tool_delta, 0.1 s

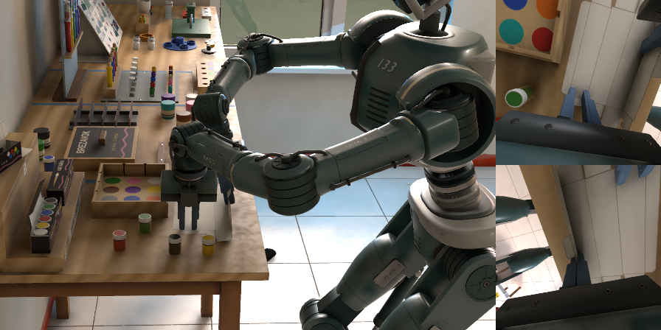R -12 760 1565, 21 97 -7, -98 21 -6, 0. L -94 766 1453, -2 98 21, 100 1 8, 14. Base. Camera 780, 2 40 92, 100 -4 0

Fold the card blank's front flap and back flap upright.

R501504489515500501500 L497500504500499500499
